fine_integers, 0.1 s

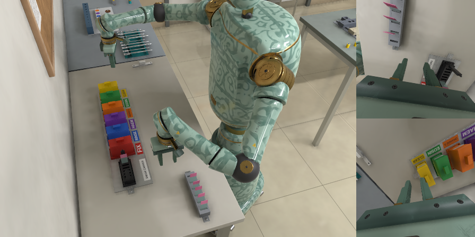R 535 -360 180, 0 0 -100, 26 97 0, 24. L 427 244 124, 1 3 -100, 100 -1 1, 42. Base. Camera 591 909 1039, -21 -67 -71, -96 29 0
53478,-35987,18013,-4054,-31130,-33,2409,42749,24388,12442,-22191,-22042,-342,4226,0,0,0

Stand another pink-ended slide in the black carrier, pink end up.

53462,-35965,18032,-4055,-31137,-15,2409,37682,27822,11998,-22039,-22080,-270,4226,-7,19,3
